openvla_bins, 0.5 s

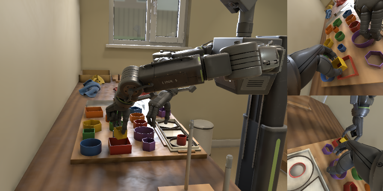R 58 99 878, -3 98 21, -80 10 -58, 47, tips 12 10 104, 20 69 106, 5 69 105, -8 34 55, -18 33 50. L -77 111 806, -5 97 22, 49 22 -84, 30, tips 13 -18 104, 20 -60 105, 5 -61 105, -8 -34 48, -18 -34 43. Base. Camera 388, 4 -97 -22

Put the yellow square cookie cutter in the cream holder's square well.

49 128 141 129 140 132 149 128 128 128 128 128 128 128 128 128 128 128 128 128 128 128 211 124 143 127 151 134 47 128 128 128 128 128 128 128 128 128 128 127 127 128 127 127 128 128 128
